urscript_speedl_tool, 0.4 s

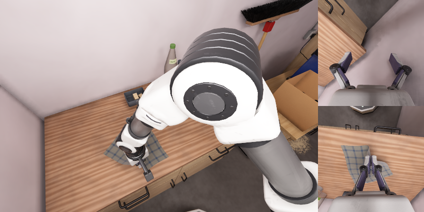R -69 613 171, 5 100 -5, -84 1 -55, 3. L -348 596 -118, 0 100 0, -32 0 -95, 96. Camera 744, 1 80 60, 100 -1 0

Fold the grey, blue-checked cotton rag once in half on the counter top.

speedl(in_tool([0.002, -0.022, 0.017, 0.01, 0.02, -0.15]), a=5) # right
rq_move(242) # right
speedl(in_tool([0.000, 0.000, 0.000, 0.00, 0.00, 0.00]), a=5) # left
rq_move(0) # left
